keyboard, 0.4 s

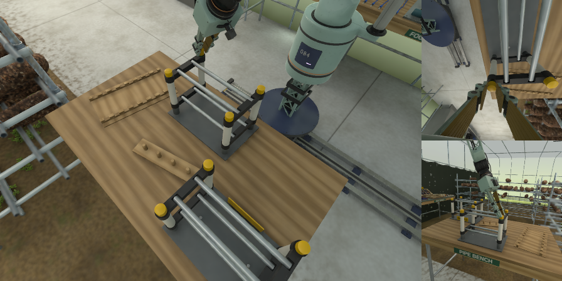R -30 512 746, -26 86 43, -85 0 -52, 26. Camera 777, 1 85 53, 100 -1 0

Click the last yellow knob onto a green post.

> f6 x26
